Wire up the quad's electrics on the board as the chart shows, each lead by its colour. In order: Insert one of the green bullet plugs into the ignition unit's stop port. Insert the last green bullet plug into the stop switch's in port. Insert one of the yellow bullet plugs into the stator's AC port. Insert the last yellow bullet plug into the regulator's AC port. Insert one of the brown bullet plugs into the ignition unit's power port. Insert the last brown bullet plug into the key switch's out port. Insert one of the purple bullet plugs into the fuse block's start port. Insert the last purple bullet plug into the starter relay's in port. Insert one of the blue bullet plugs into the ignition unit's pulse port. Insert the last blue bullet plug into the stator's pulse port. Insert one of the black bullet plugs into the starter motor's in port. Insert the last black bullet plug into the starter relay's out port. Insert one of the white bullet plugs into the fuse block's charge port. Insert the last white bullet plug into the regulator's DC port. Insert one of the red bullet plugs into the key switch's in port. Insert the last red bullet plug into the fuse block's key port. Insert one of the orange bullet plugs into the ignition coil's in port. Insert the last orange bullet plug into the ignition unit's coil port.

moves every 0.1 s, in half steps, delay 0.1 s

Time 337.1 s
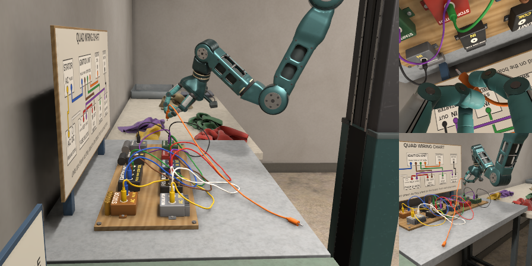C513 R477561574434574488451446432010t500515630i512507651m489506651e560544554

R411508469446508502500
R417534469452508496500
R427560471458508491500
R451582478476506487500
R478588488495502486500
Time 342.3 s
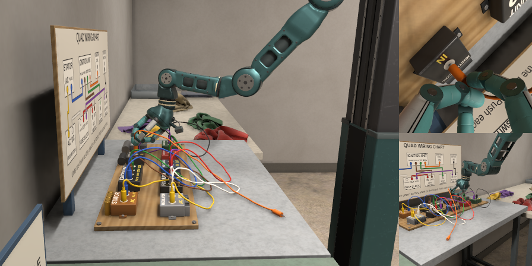C513 R450585563437569464441427466006t500514632i509505652m492505651e539532560

Rt500500499m519489486
Ri481489486
hold
hold
hold
R499502499
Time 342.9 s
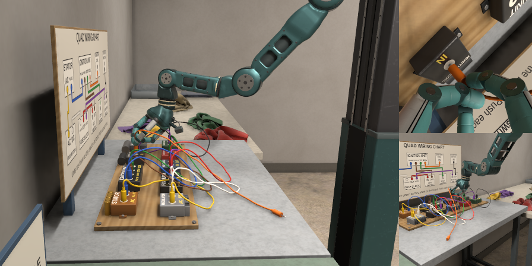C513 R450585563437569464441427466005t500514630i508505651m493504650e539532560

R497508497
R497514497
R500520500500500500500
R501524499
R501530499
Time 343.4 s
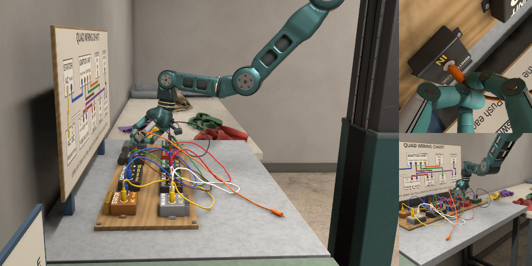C513 R449586563436567464442426466005t500515630i508505650m493504650e539531560

R501532499
R501532499
R503532500
R506526500
R506510500t500499500
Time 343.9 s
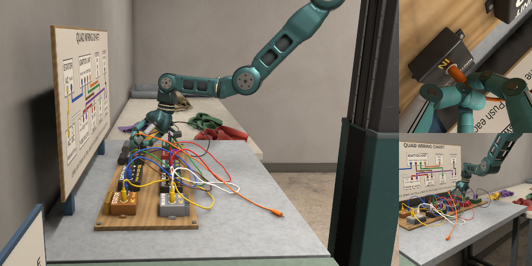C513 R448588563435567464443425466005t500515629i508505650m494503648e538531560

R506494500
R506492500t500500501
Rt500500501
Rt500500501
hold
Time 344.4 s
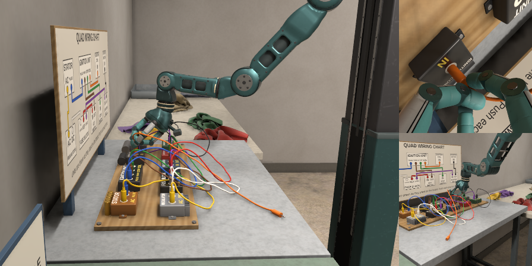C513 R449587563437568464441427466004t500515629i508505650m495503648e539531560

hold
Rt500499502i498499497m499500499
Rt500499503i510506499m489506500
Rm490506499
Rt500499503i510506498m490506499
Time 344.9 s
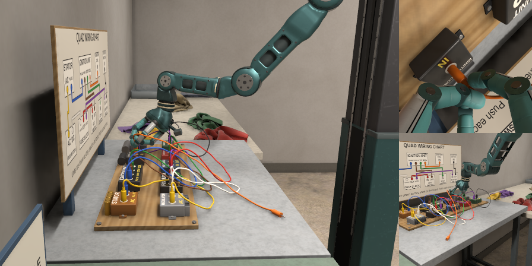C513 R449587563437568464441427466011t500515631i513507649m489506648e539531560

Rt500499503i503501502m496502503
Rt500499501i498499503m501500504
Rt500500498i495497503m503498503
Rm503498502
Rt500500498
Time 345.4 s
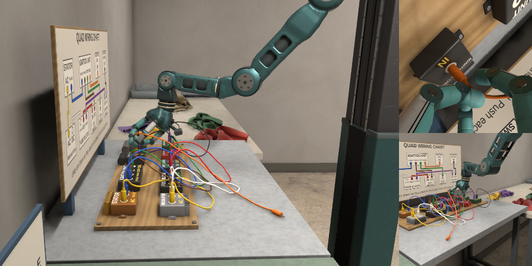C513 R449587563437568464441427466018t500515632i516509652m484509652e539531560

hold
Ri500500501
hold
hold
Rt500500501
R499500499
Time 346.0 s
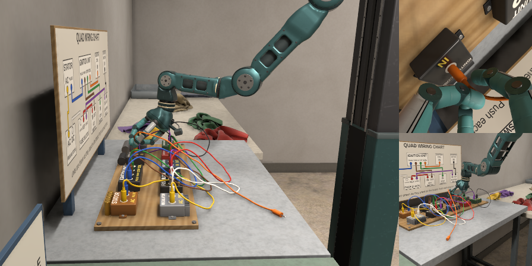C513 R449587563437568464441427466015t500515630i514508653m486508653e539531560

hold
Rt500500502
R499500501t500499502
Rt500499502
Rt500499502
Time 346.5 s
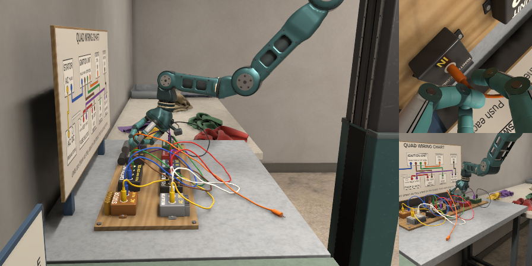C513 R449587563437568464441427466015t500515631i514508653m486508653e539531560

Rt500498503
Rt500499502
Rt500500499
Rt500500498
R506494503
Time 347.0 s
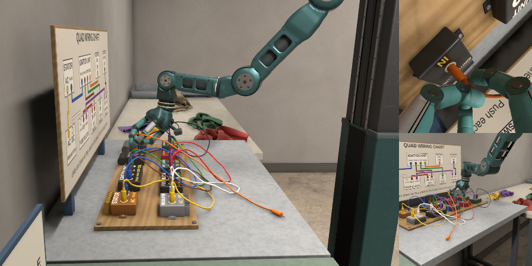C513 R449587563437568464441427466015t500515632i514508653m486508653e539531560

R521476510t500500499
R541456522497500503500
R562436532493500507500
R573426529486502511500
R572428505470506512500
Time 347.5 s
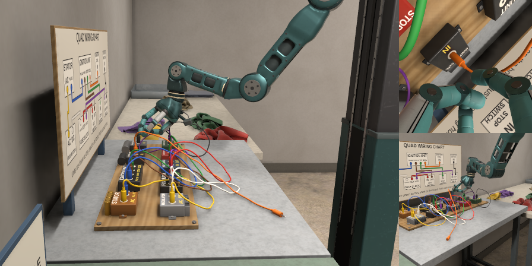C513 R458576568434565462443424468015t500515630i514508653m486508653e546536562

R557444473455508508500t500499501
R532470435448510498500
R514490411445510489500
R511500397445508484500t500500501
R520502394447508479500t500500502
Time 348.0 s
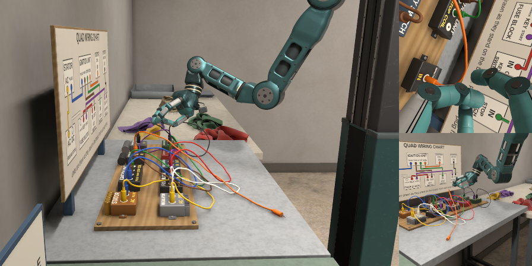C513 R469566555430546446441419506015t500514631i514508653m486508653e557542561

R536502390447508477500
R553500390449510474500t500499502
R571500392455510471500t500500501
R585506395461510465500t500501498
R596514404468508461500t500501497
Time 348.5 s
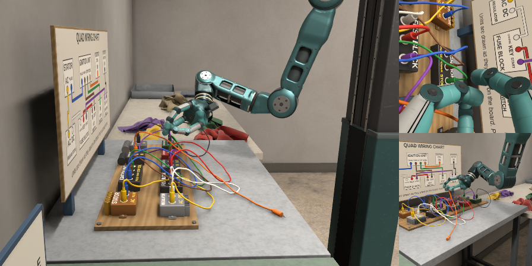C513 R482566526434536434428446543014t500514634i514508653m486508653e567547553

R599524415474508456500
R602536427481506449500t500500499
R597546436487504446500t500500499
R587548443491502445500
R577546450495502443500
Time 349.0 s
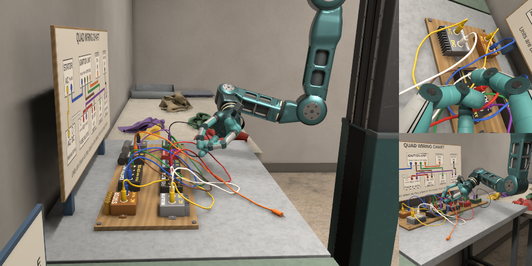C513 R508575506448550431417489555015t500515630i514508653m486508653e587550546

R569540456498500443500
R561534460499498442500t500500501
R554524464502498442500
R549518467505498442500t500500501
R547512468507496444500t500499502
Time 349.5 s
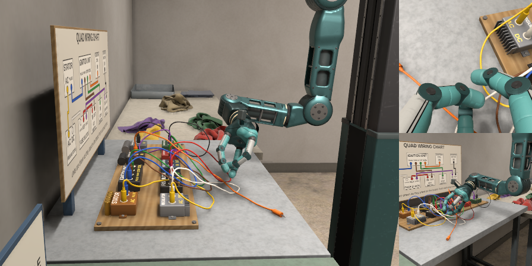C513 R525584495479569431423531555015t500515631i514508653m486508653e590550546

R546508470508496442500
R544502471508496442500
R541500474509496444500t500500502
R537500475509494446500t500500501
R534506478509494452500t500501498
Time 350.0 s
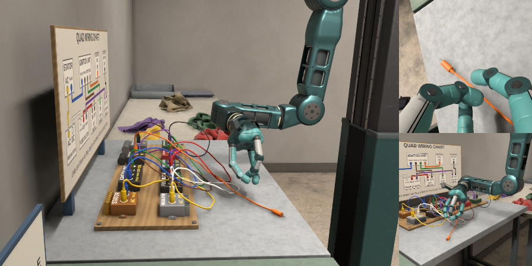C513 R538586487519575437445561557014t500514634i514508653m486508653e583550545

R529520483508494462500t500501497
R520528489505496473500t500501497
R509518494503498486500
R501506499t500500499
hold
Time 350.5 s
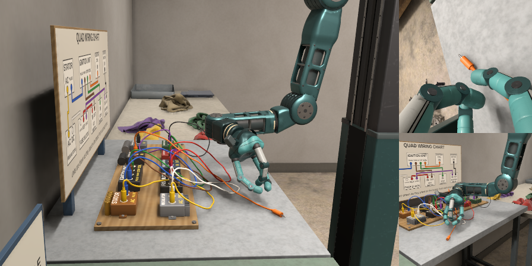C513 R544590484540571442460571559015t500515630i514508653m486508653e577549543

hold
R514512483
R526526466t500500501
R530536459
R525538465
R519534476t500499502
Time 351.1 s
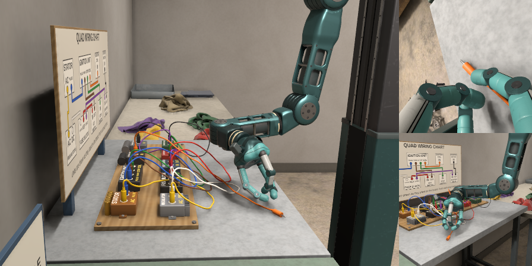C513 R548594479540571442460570559015t500515631i514508653m486508653e579549542

R510528487
R501520496t500499502
R499514499t500499502
R500508500t500500501
Rt500501497
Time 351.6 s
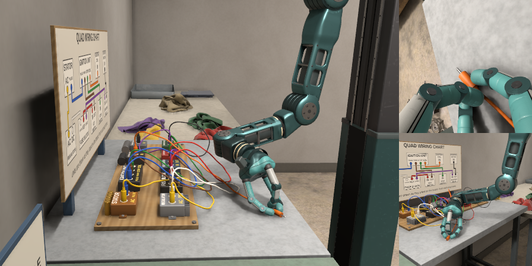C513 R550601475540571442460571558014t500514634i514508653m486508653e578549541

hold
hold
Rt500500498i482489488m519489488
Rt500500499i481489487m519489487
Ri483491489m517491489
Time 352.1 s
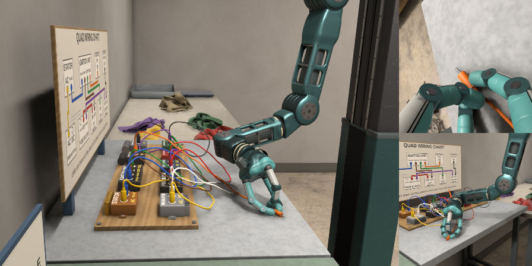C513 R551602475540571442460570558011t500515630i512507651m489507651e578549541

Ri484491490
Rm516492490
Rt500500501
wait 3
R494476506499500501500
R486450514497500503500
R461430523491502514500
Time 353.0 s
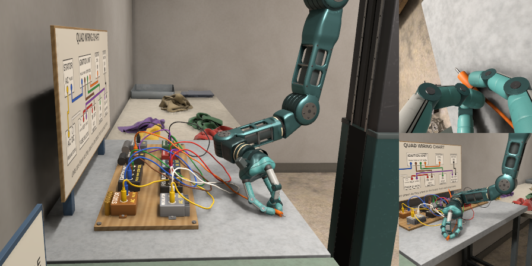C513 R550600476540571442460571558011t500515631i511507651m489506651e579549541

R440426530484504527500
R425438531478506538500
R416454528475506546500
R413462526477506551500
R415462524478508552500
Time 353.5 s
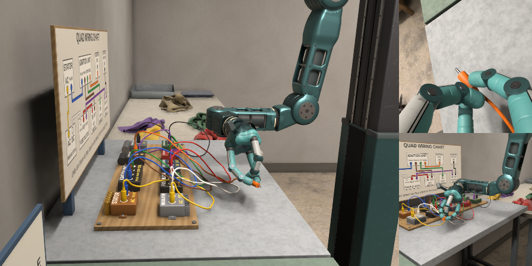C513 R534584483519569430444566550011t500515631i511507651m489506651e578549543

R418460524482508553500
R418458524485508554500
R418456527491506556500
R417456533496506557500
R417462536502506557500
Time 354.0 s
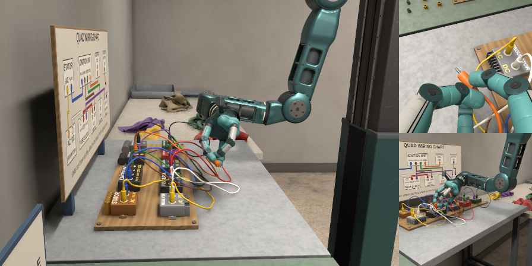C513 R514574488487559420423544546011t500515631i511507651m489506651e573548545

R420468538508506557500
R424476540516506554500
R429482541522506551500
R433488543528504549500
R436492546532504547500
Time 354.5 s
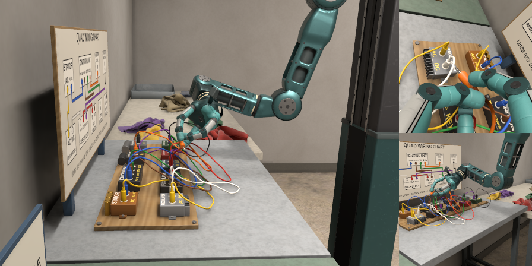C513 R492565498455549425414498550011t500515631i511507651m489506651e567547547

R437492547536502543500
R441492549540502539500
R443492550546500536500
R445492550548498532500
R447492549549498528500
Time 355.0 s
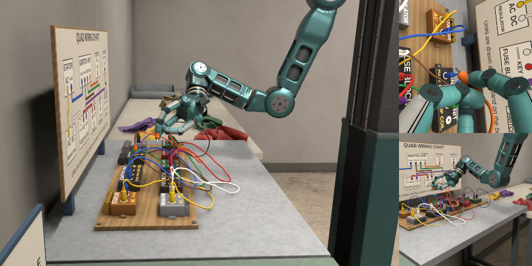C513 R473563512434549444426446541011t500515631i511507651m489506651e562545548

R450494549552498525500
R451494550555498519500
R454500550555498516500
R458524546555496508500
R463550539551496501500
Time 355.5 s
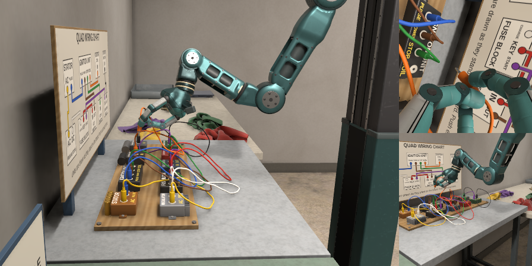C513 R460562526424555466439421506011t500515631i512507651m489506651e554542546

R471572525537498492500
R484586512520500486500
R493578504509500486500
R499558501504500490500
R500532500
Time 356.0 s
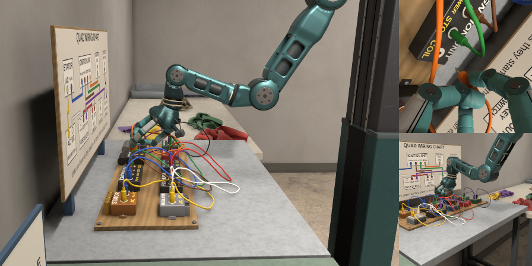C513 R454580532429567480435426483011t500515631i512507651m489506651e548539544

R500510500500502497500
hold
hold
hold
R501508499
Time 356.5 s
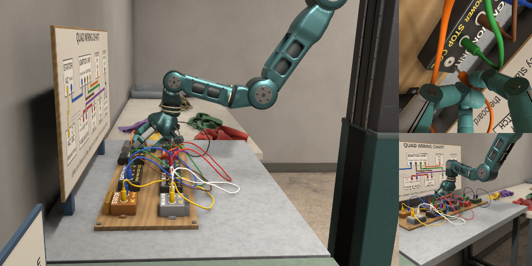C513 R454584532431569481433428483011t500515631i512507651m489506651e547538543

R501514499500500503500
R501514499
R500512500
R500510500
R500510500
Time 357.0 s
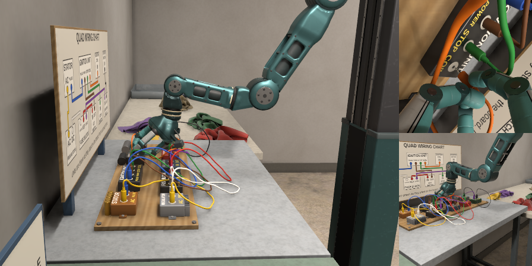C513 R454587532430569481433427483011t500515631i512507651m489506651e548539543

R500508500
R500510500
R500512500
R500514500
hold
